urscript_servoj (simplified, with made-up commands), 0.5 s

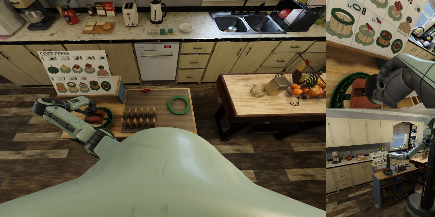R joints -63 42 59 -37 -100 85, 489 530 1017, 0 0 -100, 87 -49 0, 26, tips 20 35 148, 28 80 149, 5 82 150, -16 76 145. Torso joints 780. Base. Camera 97 3 1743, 50 1 -87, 3 -100 0
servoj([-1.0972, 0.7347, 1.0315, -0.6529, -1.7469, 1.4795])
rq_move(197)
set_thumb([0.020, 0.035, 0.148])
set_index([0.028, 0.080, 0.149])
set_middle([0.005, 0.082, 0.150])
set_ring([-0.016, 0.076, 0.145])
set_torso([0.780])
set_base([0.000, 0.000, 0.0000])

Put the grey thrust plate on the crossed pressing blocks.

servoj([-1.1017, 0.7638, 0.9266, -0.6539, -1.7075, 1.5146])
rq_move(230)
set_thumb([0.022, 0.057, 0.141])
set_index([0.027, 0.066, 0.146])
set_middle([0.006, 0.073, 0.147])
set_base([0.000, 0.000, 0.0001])
